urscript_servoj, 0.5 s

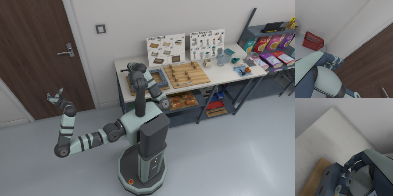R joints 137 -10 -12 91 4 -19 36, 604 -264 879, -3 5 -100, 81 -58 -5, 3, tips 9 27 89, 16 48 88, 5 38 53, -8 36 47. L joints 159 82 79 125 85 21 61, 461 397 1182, 93 -38 -4, -34 -88 34, 81, tips 13 10 103, 18 -89 104, 3 -89 105, -11 -90 102. Torso joints 599. Base. Camera -500 394 2081, 50 -40 -77, -59 -81 4
servoj([2.3967, -0.1719, -0.2101, 1.5862, 0.0667, -0.3334, 0.6203]) # right
rq_move(245) # right
set_thumb([0.009, 0.027, 0.089]) # right
set_index([0.016, 0.048, 0.088]) # right
set_middle([0.005, 0.038, 0.053]) # right
set_ring([-0.008, 0.036, 0.047]) # right
servoj([2.7676, 1.4336, 1.3841, 2.1742, 1.4809, 0.3601, 1.0676]) # left
rq_move(0) # left
set_thumb([0.013, 0.010, 0.103]) # left
set_index([0.018, -0.089, 0.104]) # left
set_middle([0.003, -0.089, 0.105]) # left
set_ring([-0.011, -0.090, 0.102]) # left
set_torso([0.599])
set_base([0.000, 0.000, 0.0000])

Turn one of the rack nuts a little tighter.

servoj([2.3911, -0.1738, -0.2096, 1.5817, 0.0723, -0.3668, 0.6229]) # right
rq_move(232) # right
set_thumb([0.008, 0.023, 0.089]) # right
set_index([0.015, 0.050, 0.089]) # right
servoj([2.7707, 1.4353, 1.3863, 2.1748, 1.4842, 0.3575, 1.0671]) # left
set_base([0.000, 0.000, -0.0001])
